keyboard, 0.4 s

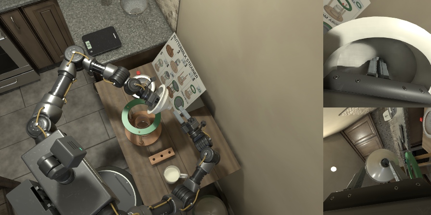R 120 1274 516, -61 -24 75, -27 96 8, 69. L 69 1282 549, 86 41 -30, 18 -79 -59, 6. Base. Camera 1592, 3 92 39, 100 -3 0

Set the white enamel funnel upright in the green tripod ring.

R> d22 f6 s25 k9 e3 l13 L> a33 f12 s11 i5 j15 z13
